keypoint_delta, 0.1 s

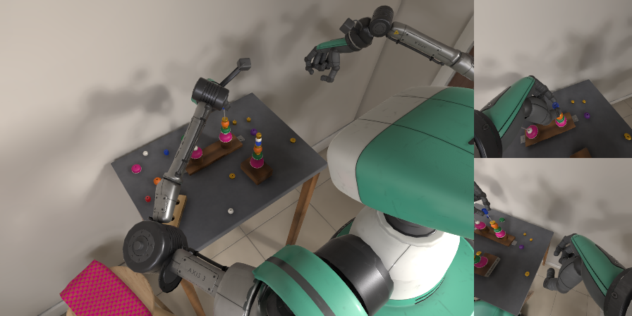R 224 633 751, -26 90 -34, -58 14 80, 17, tips 17 24 106, 17 69 108, 7 44 74, -10 40 66, -21 39 60. L -44 648 663, 34 91 25, 58 1 -81, 4, tips 17 -33 124, 16 -60 125, 7 -44 69, -10 -41 61, -21 -40 55. Base. Camera 841, -1 81 59, 100 1 0

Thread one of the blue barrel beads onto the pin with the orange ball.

R500500500497500503502499496t500500500i499500500m500500500r500500500l500500500 L500504500497501504502501497t500495499i500505499m500500500r500501501l500500500 B500500500
